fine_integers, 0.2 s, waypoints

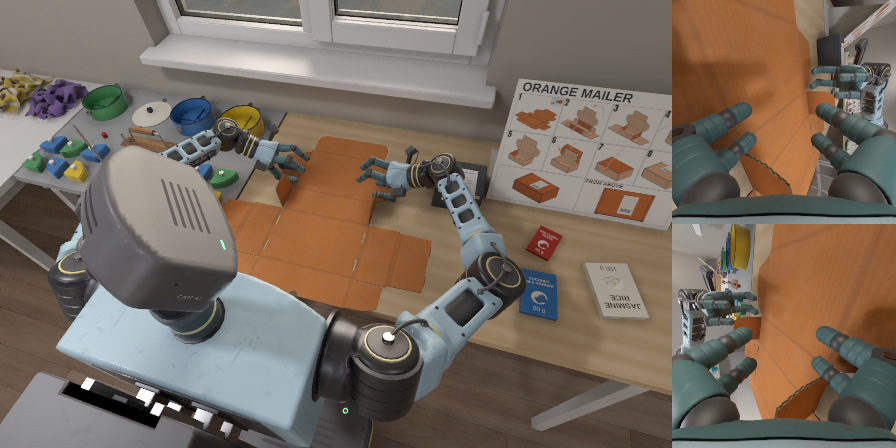R 598 -81 58, 11 87 -48, 19 -50 -85, 60, tips 19 -38 120, 19 39 121, -19 38 120, -19 -38 120. L 597 105 58, 10 -87 -49, -20 -50 84, 60, tips 19 38 120, 19 -39 120, -19 -38 120, -19 38 120. Base. Camera -61 -253 821, 54 23 -81, 29 -95 -7
59776,-8069,5803,-20795,-1299,-2336,6029,1857,-3787,11954,1857,3862,12054,-1857,3804,12039,-1857,-3804,11957,59653,10479,5823,20837,-1510,2248,6045,1857,3808,12028,1857,-3857,12002,-1857,-3823,12030,-1857,3817,12011,0,0,0

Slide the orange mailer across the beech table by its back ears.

57593,-6819,5419,-20817,-1263,-2387,6020,1857,-3799,11956,1857,3830,12051,-1857,3841,12008,-1857,-3829,11961,57465,9236,5437,20863,-1483,2311,6015,1857,3816,12104,1857,-3875,12022,-1857,-3832,12022,-1857,3849,12040,-5,-11,-2
